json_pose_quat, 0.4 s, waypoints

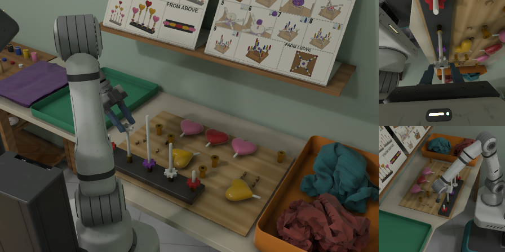R 373 119 964, -8 -65 -75, 99 -12 0, 41. Base. Camera -497 -480 1685, 75 33 -57, 41 -91 2
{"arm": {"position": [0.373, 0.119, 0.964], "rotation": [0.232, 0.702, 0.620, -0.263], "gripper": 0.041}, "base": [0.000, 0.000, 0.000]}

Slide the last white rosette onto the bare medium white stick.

{"arm": {"position": [0.373, 0.119, 0.915], "gripper": 0.031}}
